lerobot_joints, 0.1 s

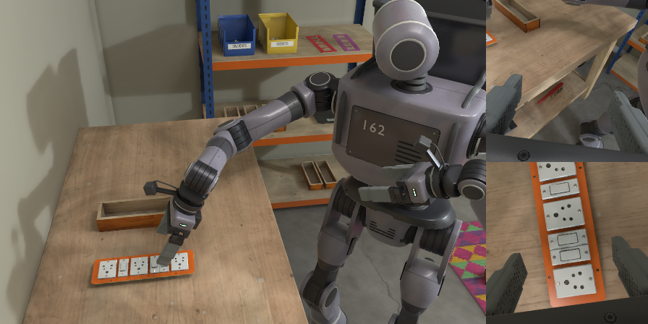R joints 72 28 -56 64 -143 95 68, 637 -330 83, 33 -33 -88, -70 -71 0, 94. L joints 50 26 -21 121 -79 87 -18, 346 52 257, -8 -88 -46, -100 9 -1, 94. Torso joints 379. Camera 1173 303 852, -67 -50 -55, -60 80 0
{"right_j1.pos": 71.8, "right_j2.pos": 27.9, "right_j3.pos": -55.9, "right_j4.pos": 63.8, "right_j5.pos": -143.1, "right_j6.pos": 94.8, "right_j7.pos": 67.9, "right_grip.pos": 100, "left_j1.pos": 50.1, "left_j2.pos": 26.3, "left_j3.pos": -21.0, "left_j4.pos": 121.3, "left_j5.pos": -79.4, "left_j6.pos": 87.3, "left_j7.pos": -18.3, "left_grip.pos": 100, "t1.pos": 378.6}

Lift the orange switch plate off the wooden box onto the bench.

{"right_j1.pos": 74.8, "right_j2.pos": 28.9, "right_j3.pos": -58.5, "right_j4.pos": 66.2, "right_j5.pos": -139.8, "right_j6.pos": 97.4, "right_j7.pos": 69.7, "right_grip.pos": 100, "left_j1.pos": 50.1, "left_j2.pos": 26.3, "left_j3.pos": -21.0, "left_j4.pos": 121.3, "left_j5.pos": -79.4, "left_j6.pos": 87.4, "left_j7.pos": -18.2, "left_grip.pos": 100, "t1.pos": 378.2}
